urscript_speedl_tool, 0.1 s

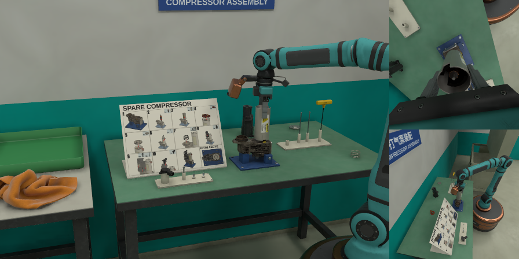R 286 482 1630, -1 100 0, 3 0 -100, 62. Camera 1444, 0 32 95, 100 0 0

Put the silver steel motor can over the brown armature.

speedl(in_tool([0.000, 0.000, 0.000, 0.00, 0.00, 0.00]), a=5)
rq_move(136)
